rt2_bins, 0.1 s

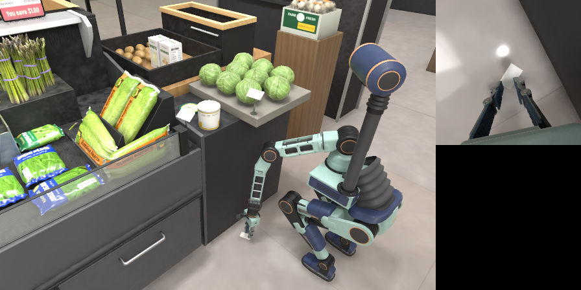R 353 254 39, 7 1 -100, 95 -31 6, 30. Camera -411 1216 1584, 60 -55 -58, -67 -74 0

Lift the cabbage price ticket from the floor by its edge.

0 126 127 128 126 125 162 200
